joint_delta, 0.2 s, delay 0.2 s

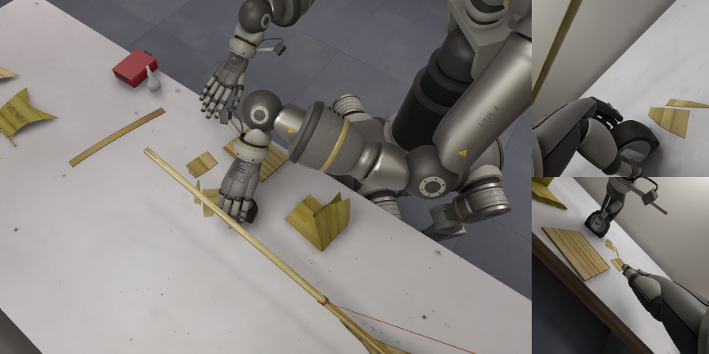R joints 34 26 -42 95 42 -51 -13, 566 -39 776, 9 10 -99, 64 76 14, 25, tips 47 87 62, 22 121 81, 4 128 86, -15 122 81, -33 103 71. L joints 32 20 -28 96 -13 -98 73, 585 245 800, -2 8 -100, -60 -80 -5, 62, tips 13 -2 105, 18 -77 106, 4 -77 106, -10 -77 103, -23 -77 91. Torso joints 237. Camera 578 566 1466, -8 -48 -87, -99 14 1

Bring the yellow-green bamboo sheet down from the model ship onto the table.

R500500500500500500500499t500500500i500500500m500500500r500500500 L509502507526504470484501t500500500i500499500m500500500r500500500l500499500
